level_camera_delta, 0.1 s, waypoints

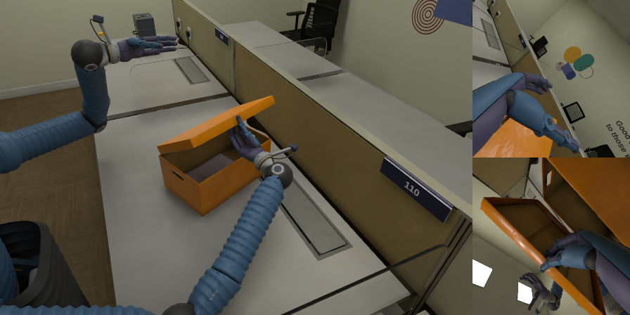R 1 550 916, -43 -72 54, -41 69 60, 0, tips 15 36 144, 23 52 142, 5 50 140, -10 49 137. L -222 330 1015, 99 -5 -9, -10 -21 -97, 116, tips 15 27 139, 23 -111 142, 6 -111 142, -11 -112 137. Camera 877, -1 61 79, 100 1 0

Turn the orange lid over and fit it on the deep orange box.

R500517501501500501500t502518498i498488495m500496499r500498499 L500500500500500500500
